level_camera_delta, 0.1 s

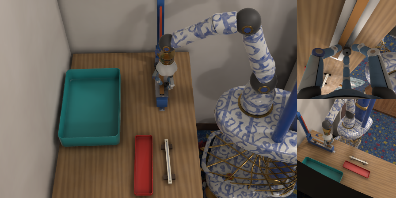R 55 1358 1102, -1 100 0, 100 1 -6, 31, tips 0 -23 147, 21 12 147, -21 12 147. Camera 1448, -1 80 60, 100 2 0

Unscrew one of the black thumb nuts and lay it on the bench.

R501499500500499500496t500503500i497499500m502499500
